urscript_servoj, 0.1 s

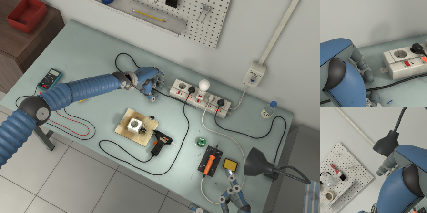R joints 139 49 -30 119 -86 89 75, 543 -438 1038, 41 91 -5, 88 -38 29, 110, tips 26 -18 196, 27 167 197, 11 70 120, -18 64 107. L joints 92 -2 29 38 -22 -13 22, 981 -3 764, 6 -42 -91, -100 -3 -5, 15, tips 30 -46 176, 31 -104 178, 11 -70 120, -19 -65 107. Torso joints 213. Camera 225 -335 2181, 43 18 -89, 44 -90 3
servoj([2.4222, 0.8618, -0.5291, 2.0728, -1.4934, 1.5536, 1.3016]) # right
rq_move(72) # right
set_thumb([0.026, -0.018, 0.196]) # right
set_index([0.027, 0.167, 0.197]) # right
set_middle([0.011, 0.070, 0.120]) # right
set_ring([-0.018, 0.064, 0.107]) # right
servoj([1.6074, -0.0355, 0.4977, 0.6703, -0.3834, -0.2239, 0.3798]) # left
rq_move(231) # left
set_thumb([0.030, -0.046, 0.176]) # left
set_index([0.031, -0.104, 0.178]) # left
set_middle([0.011, -0.070, 0.120]) # left
set_ring([-0.019, -0.065, 0.107]) # left
set_torso([0.213])

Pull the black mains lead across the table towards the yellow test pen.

set_thumb([0.026, -0.017, 0.196]) # right
servoj([1.6128, -0.0349, 0.4910, 0.6822, -0.3829, -0.2140, 0.3850]) # left
rq_move(230) # left
set_thumb([0.029, -0.046, 0.176]) # left
set_index([0.031, -0.103, 0.178]) # left
set_ring([-0.019, -0.064, 0.106]) # left
